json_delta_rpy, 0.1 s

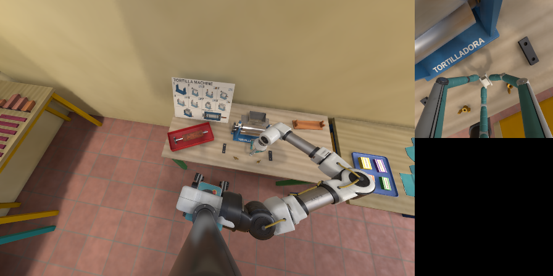R 437 -229 42, 0 0 -100, -81 -58 0, 29, tips 0 -21 199, 18 11 200, -18 10 199. Base. Camera 82 7 1020, 34 11 -93, 28 -96 -1

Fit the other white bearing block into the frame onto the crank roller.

{"arm": {"position": {"x": 2.4, "y": -0.8, "z": 18.8}, "grip": 0.15}}
